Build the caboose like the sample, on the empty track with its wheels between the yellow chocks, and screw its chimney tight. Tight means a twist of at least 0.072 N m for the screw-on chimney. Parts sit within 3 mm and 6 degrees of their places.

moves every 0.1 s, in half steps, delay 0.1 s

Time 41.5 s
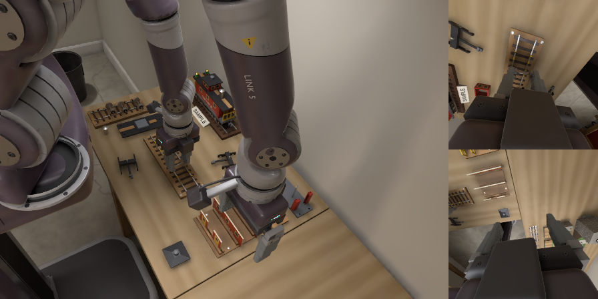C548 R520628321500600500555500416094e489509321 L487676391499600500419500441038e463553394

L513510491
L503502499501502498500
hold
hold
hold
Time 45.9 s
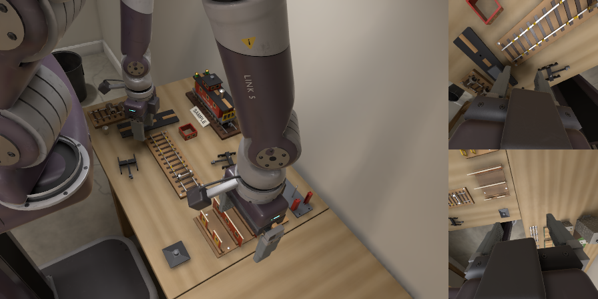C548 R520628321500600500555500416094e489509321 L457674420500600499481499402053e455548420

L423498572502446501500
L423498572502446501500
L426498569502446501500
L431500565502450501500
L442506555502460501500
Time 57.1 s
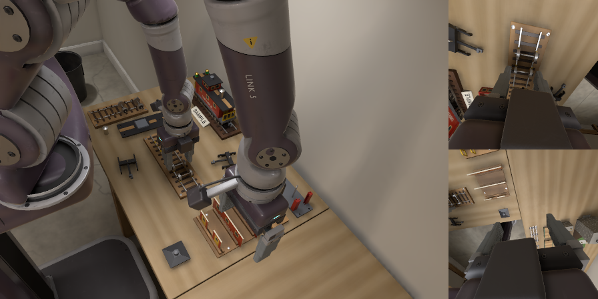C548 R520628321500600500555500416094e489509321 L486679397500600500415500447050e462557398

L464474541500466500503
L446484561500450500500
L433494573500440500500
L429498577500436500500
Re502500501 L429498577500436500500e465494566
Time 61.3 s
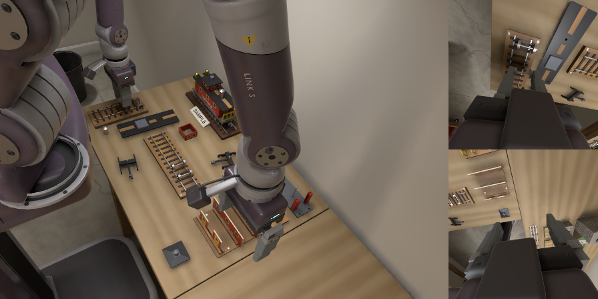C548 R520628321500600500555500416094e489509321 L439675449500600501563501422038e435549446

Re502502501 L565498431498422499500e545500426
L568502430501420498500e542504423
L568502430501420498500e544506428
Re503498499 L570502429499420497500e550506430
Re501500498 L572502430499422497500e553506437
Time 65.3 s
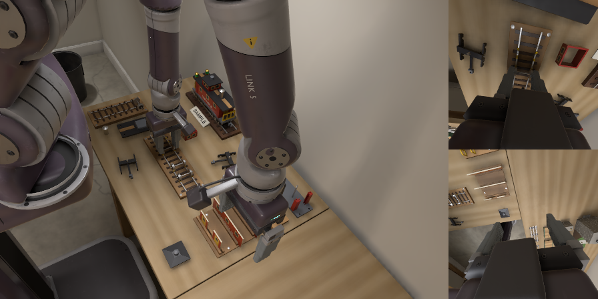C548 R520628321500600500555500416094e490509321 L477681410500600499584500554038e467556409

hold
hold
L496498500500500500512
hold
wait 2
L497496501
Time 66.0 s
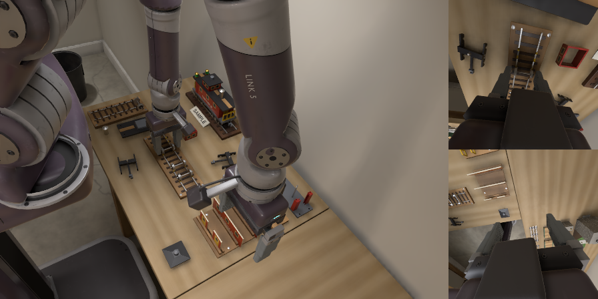C548 R520628321500600500555500416094e490509321 L477681410500600499584500554050e467555409

L497488501
L497478503500504500500
L488472516500516500500
L476472533500532500503
L462480555500552500500
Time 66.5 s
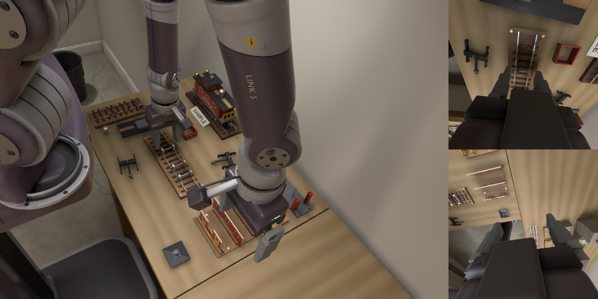C548 R520629321500600500555500416094e490509321 L476677412500600499588500547050e466552411

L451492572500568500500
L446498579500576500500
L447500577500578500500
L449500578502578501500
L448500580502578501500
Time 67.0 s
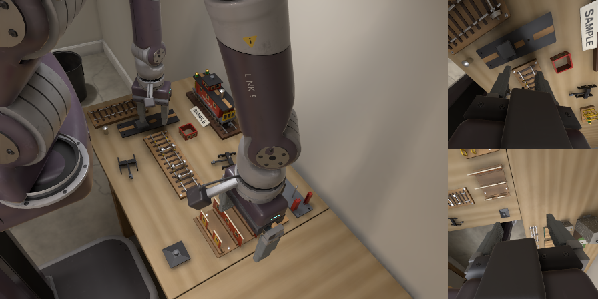C548 R520628321500600500555500416094e490509321 L463675432500600499599500484053e455549426

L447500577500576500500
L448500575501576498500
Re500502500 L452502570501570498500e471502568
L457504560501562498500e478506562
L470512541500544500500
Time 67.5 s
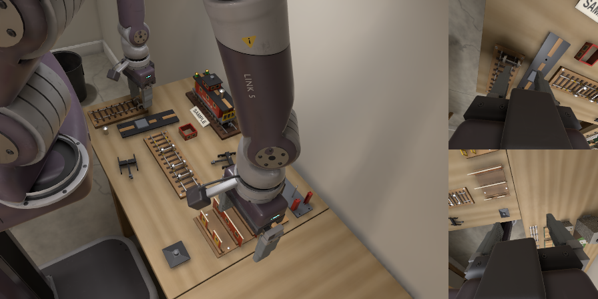C548 R520628321500600500555500416094e490509321 L451675452500600500567500425053e444549444

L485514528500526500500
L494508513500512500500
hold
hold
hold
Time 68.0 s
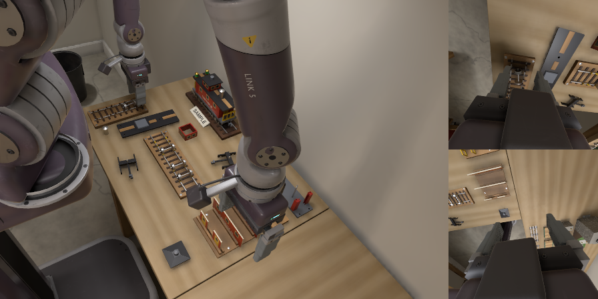C548 R520628321500600500555500416094e489509321 L447677457500600500552500415053e441551451

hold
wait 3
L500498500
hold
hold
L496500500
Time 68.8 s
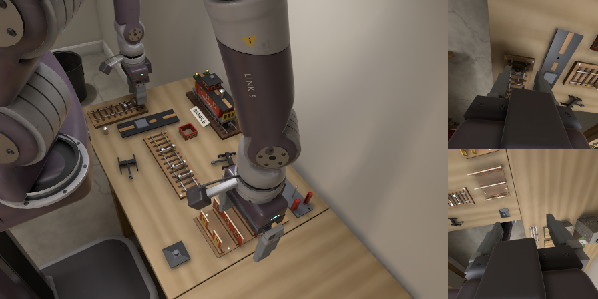C548 R520628321500600500555500416094e489509321 L448677457500600500552500415053e442551451

L491508505500498500500
L485516509
L489520506500498500500
L495516502
L497508501
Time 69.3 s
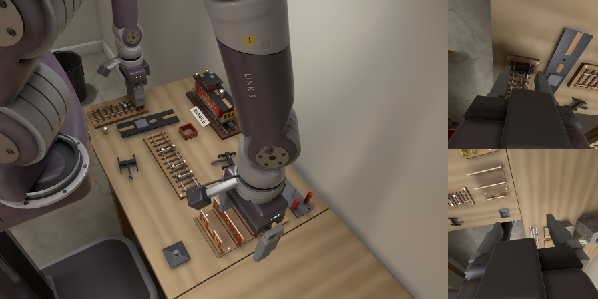C548 R520628321500600500555500416094e489509321 L446681458500600500554500416053e440554453

L498502499
hold
hold
hold
L498498499500500500460
L498498499500500500460
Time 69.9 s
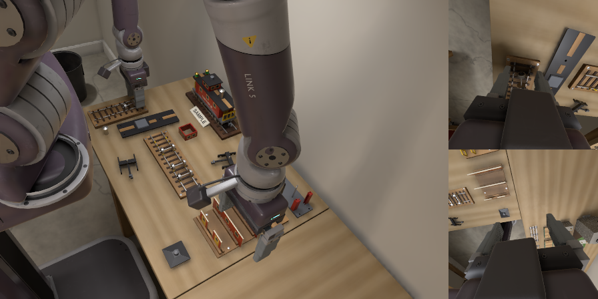C548 R520628321500600500555500416094e489509321 L446682459500600500554500416053e440556453

L498498499500500500460
L498500499500500500486
hold
hold
hold
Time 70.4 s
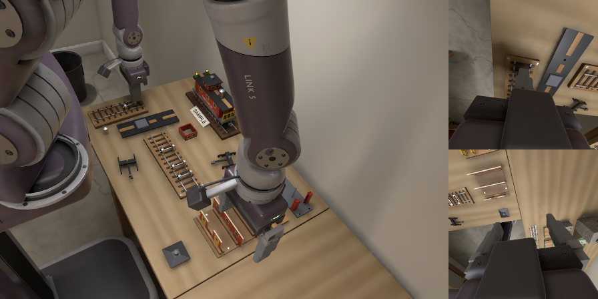C548 R520628321500600500555500416094e490509321 L446681458500600500554500416000e440555452

hold
hold
L498498499
hold
L499500502
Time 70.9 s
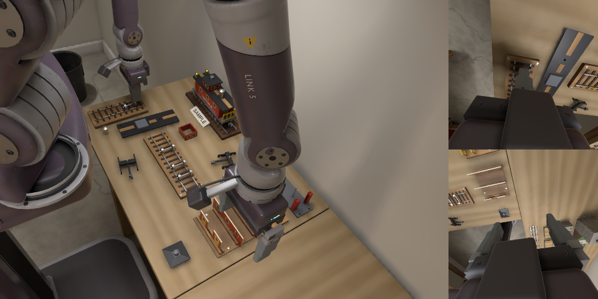C548 R520628321500600500555500416094e490509321 L446681459500600500554500416000e440555452

hold
L498498499
hold
hold
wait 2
L498498499500500500540
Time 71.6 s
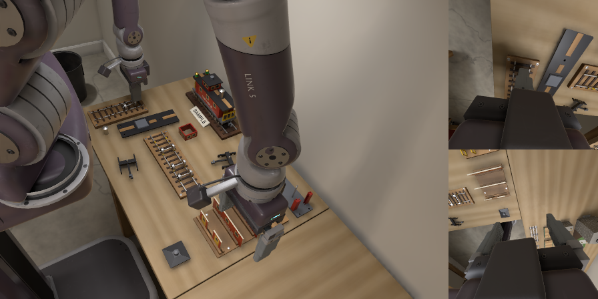C548 R520628321500600500555500416094e489509321 L446681459500600500554500416000e440555452

L498498499500500500540
L498500499500500500540
L498500499500500500514
hold
hold
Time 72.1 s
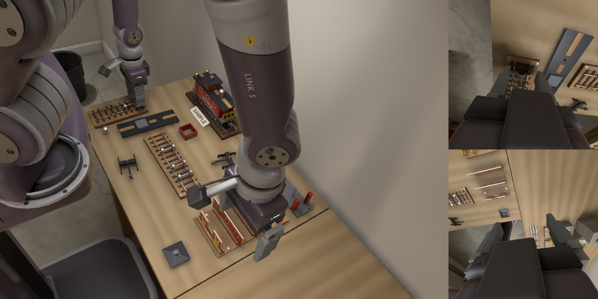C548 R520628321500600500555500416094e489509321 L446681459500600500554500416053e440555452

L498494499
L498486499
L498482499501500498500
L497480501
L497484501
hold
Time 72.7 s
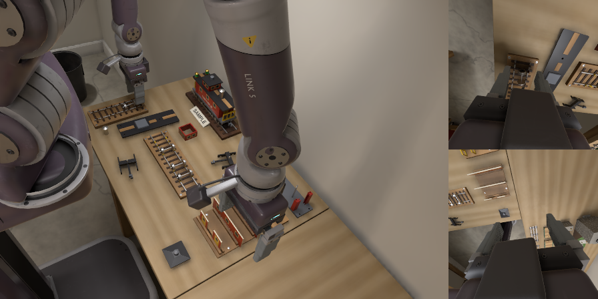C548 R520628321500600500555500416094e489509321 L446678459501600500554500416053e440551452

hold
hold
hold
hold
L496510498500496500500
L496522498500492500500
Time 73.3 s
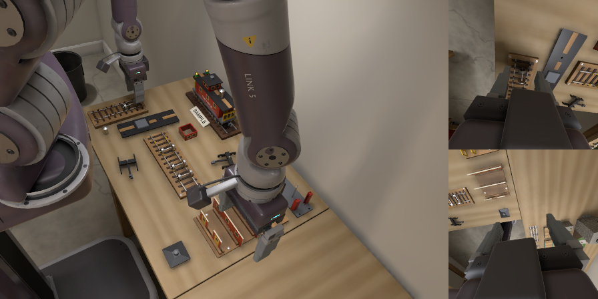C548 R520628321500600500555500416094e489509321 L446677459501600500554500416053e440551452

L496524498
L498520499
hold
hold
L500498500
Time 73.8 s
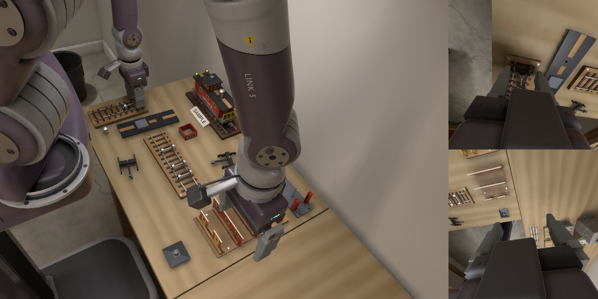C548 R520628321500600500555500416094e489509321 L445682458500600500557500418053e440556453

L498500499500498500460
L498498499500498500460
L498498499500500500460
L498498499500500500480
hold
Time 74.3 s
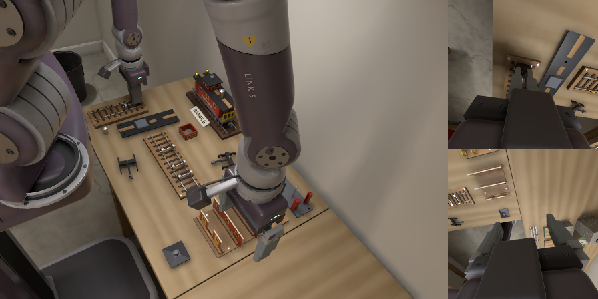C548 R520628321500600500555500416094e489509321 L446681459501600501557500418000e440555453

hold
hold
hold
L496506498
hold
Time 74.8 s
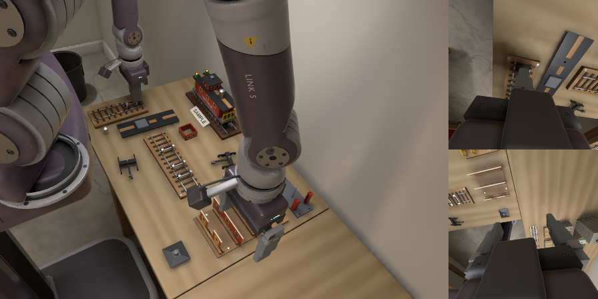C548 R520628321500600500555500416094e490509321 L446681459500600500557500418000e440555452

hold
L498500499
hold
L499500502
hold
hold
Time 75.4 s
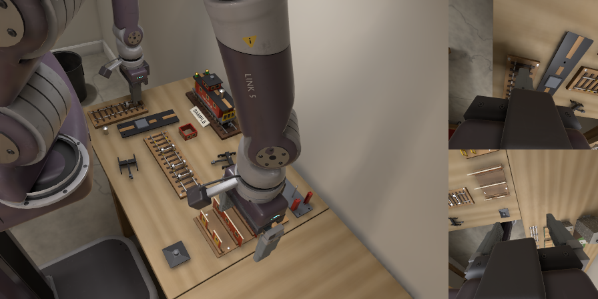C548 R520628321500600500555500416094e489509321 L446681459500600500557500418000e440555453

hold
L498498499
hold
hold
hold
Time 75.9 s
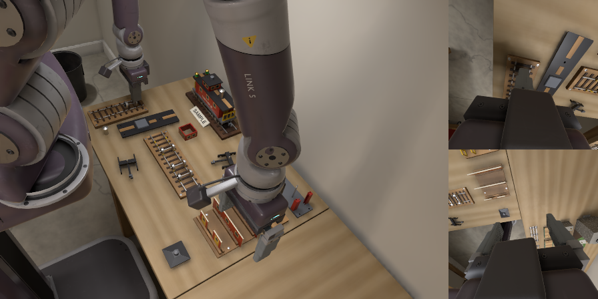C548 R520628321500600500555500416094e489509321 L446681459500600500557500418000e440555453

L498500499500500500540
L498500499500500500540
L498500499500500500540
hold
hold
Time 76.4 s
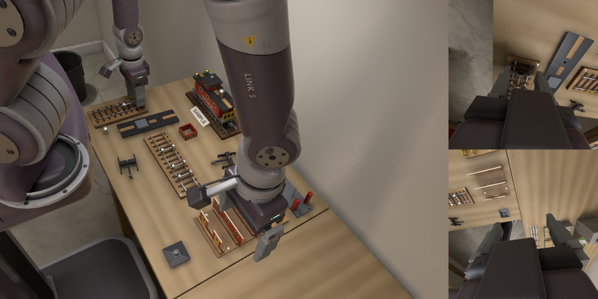C548 R520628321500600500555500416094e489509321 L446681459500600500557500418053e440555453

L496492498
L495484497
L497480497
L498480499
L498486499
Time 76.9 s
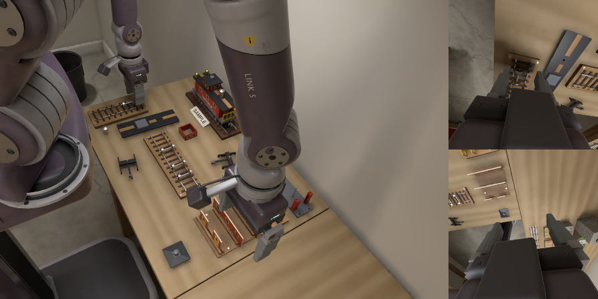C548 R520628321500600500555500416094e489509321 L445678458500600500557500418053e440552452

hold
hold
hold
hold
L496498498500524500500
L494498499500548500500
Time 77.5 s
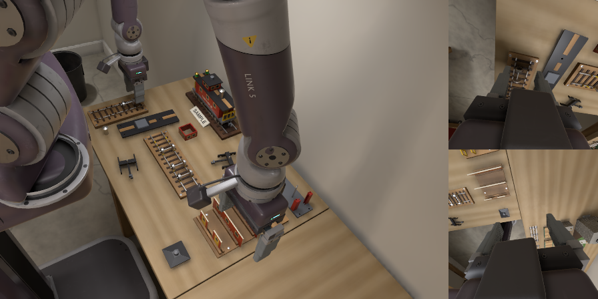C548 R520628321500600500555500416094e489509321 L445677458500600500557500418053e440551452

L490498498500566500500
L488498497501576498500
L488496497501578498500
L490496498500576500500
L490498498500574500500
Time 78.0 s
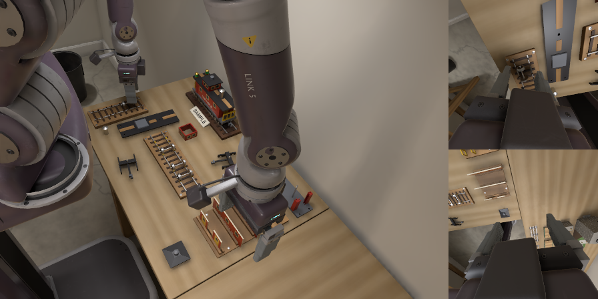C548 R520628321500600500555500416094e489509321 L443677458501600500502500400053e437551451

L491500496500570500500
L490500498500566500500
L490500498500564500500
L492500498500560500500
L493502497500554500500
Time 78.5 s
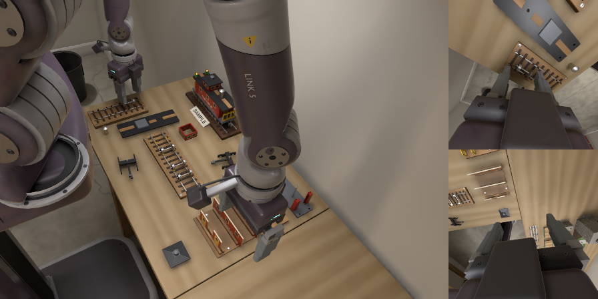C548 R520628321500600500555500416094e489509321 L441677458500600500440500420053e435551451

L493506497500546500500
L494506499501534498500
L496504500501518498500
hold
hold
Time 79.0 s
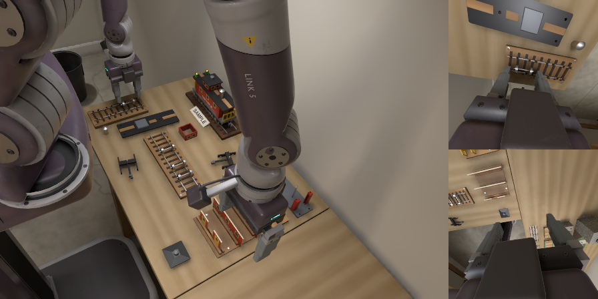C548 R520628321500600500555500416094e489509321 L440678457500600500415500447053e434552450

hold
hold
L496510498499502502500
L495522497499504502500
L495522497
L496516498
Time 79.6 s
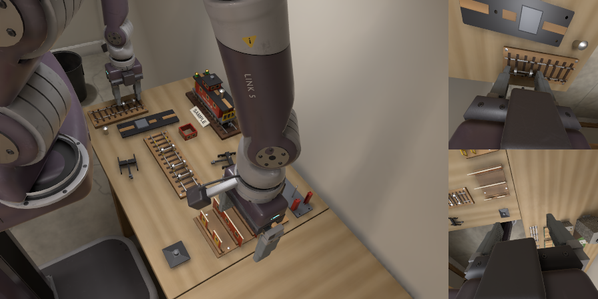C548 R520628321500600500555500416094e489509321 L440681457499600500415499448053e434555450

hold
hold
hold
hold
L499500502500500500460
L497500501500500500460
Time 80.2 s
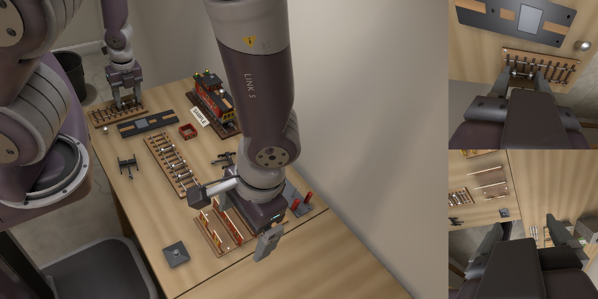C548 R520628321500600500555500416094e489509321 L439683457500600500415500448053e434557450

L498498499500500500462
hold
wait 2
L498496499
L498490499
L498486499
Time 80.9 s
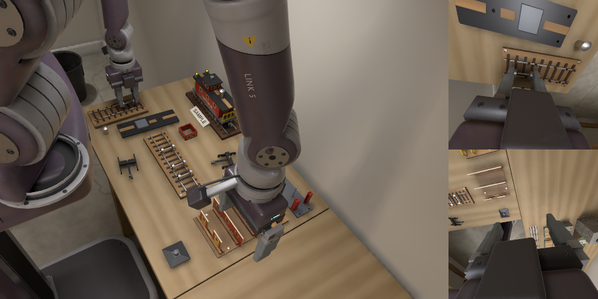C548 R520628321500600500555500416094e489509321 L439683457499600500415499448038e434557450

L500480496
L512474484
L526472463
L545476441
L557484425500498500500
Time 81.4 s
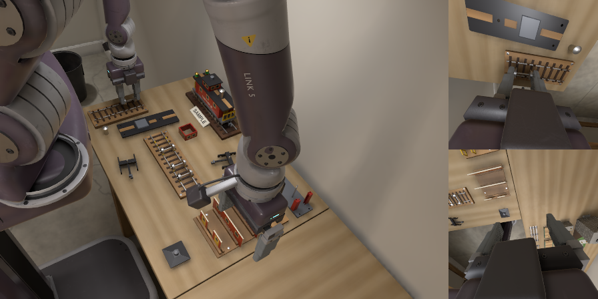C548 R520628321500600500555500416094e489509321 L442677454499600500415500448038e436551447

L560490418
L563492417
L562492418
L561492420499498497500
L557498423
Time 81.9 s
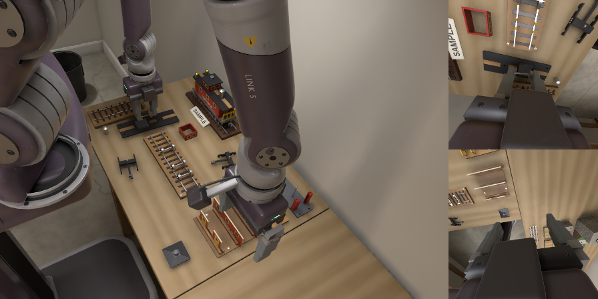C548 R520628321500600500555500416094e489509321 L460674433499600501415500447038e451548428

L549508432
L532522455
L515530478
L503520495
L498506499
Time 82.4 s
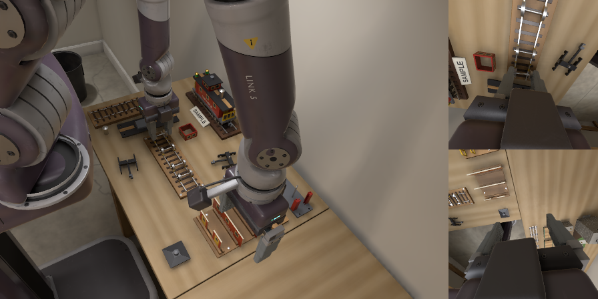C548 R520629320500600500555500416094e489509321 L471677418500600501416500446038e461552416

hold
hold
hold
hold
hold
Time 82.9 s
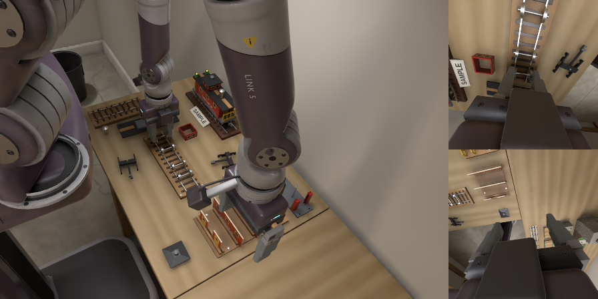C548 R520628321500600500555500416094e489509321 L471678418500600500416500446038e461552416

hold
hold
L497498501
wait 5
L497500501
L499504502
L499508502
L499508502
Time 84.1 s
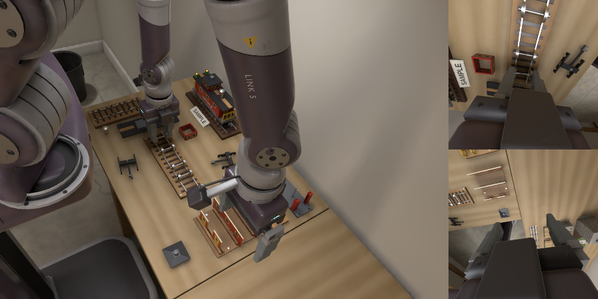C548 R520628321500600500555500416094e489509321 L471679419500600500416500446038e462553416

L497506501
L497504501
L497504501
L497504501498500499500
L497504501
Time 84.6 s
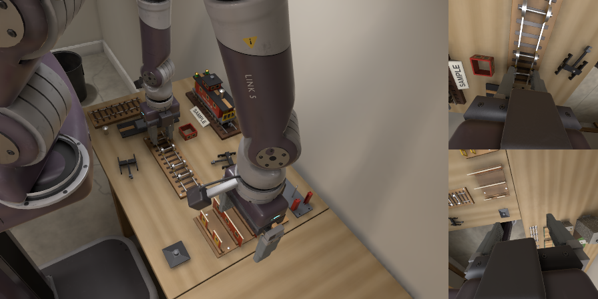C548 R520628321500600500555500416094e489509321 L471681419500600500416500446038e462555416

L498504499
hold
L496502500
hold
L497498501
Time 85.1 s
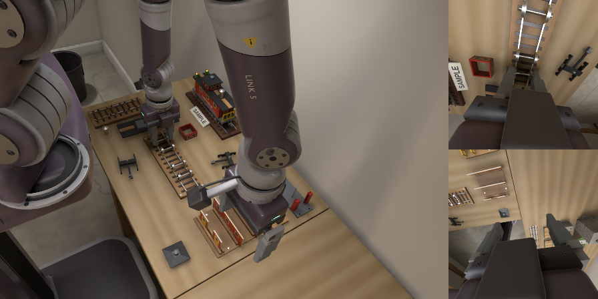C548 R520628321500600500555500416094e489509321 L472682419501600500416500446038e462556417

hold
hold
hold
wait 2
L497500501500500500512
hold
